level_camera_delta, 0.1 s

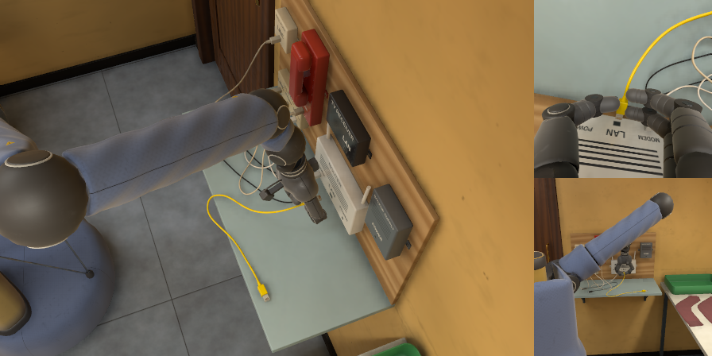R 89 1158 661, 21 97 8, -49 3 87, 8, tips 0 -16 159, 15 13 160, -15 14 161. Base. Camera 1238, 0 85 53, 100 0 0

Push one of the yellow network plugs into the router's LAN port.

R502501500500500500492t500504498i500498499m500493497 B500500500
